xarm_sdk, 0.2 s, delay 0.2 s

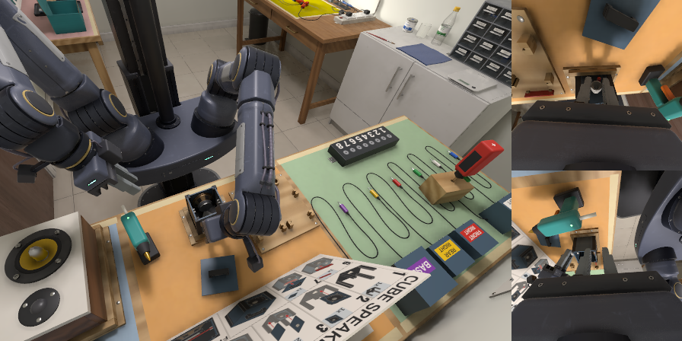R 352 -199 181, 5 42 -91, -99 11 0, 20. L 485 -70 62, -46 -11 -88, -10 -98 18, 20. Base. Camera 750 -189 627, -50 41 -76, 56 82 8
right.set_servo_cartesian([351.7, -199.2, 180.8, -179.8, 24.9, -96.5])
right.set_gripper_position(156)
left.set_servo_cartesian([485.0, -69.6, 62.4, 168.7, 25.8, -11.0])
left.set_gripper_position(158)
base.move(0.0, 0.0, 0.0)

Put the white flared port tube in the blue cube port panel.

right.set_servo_cartesian([351.6, -199.4, 180.8, -179.9, 24.9, -96.5])
left.set_servo_cartesian([468.9, -67.9, 59.4, 168.7, 25.8, -11.0])
left.set_gripper_position(92)
base.move(-0.1, 0.0, 0.0)
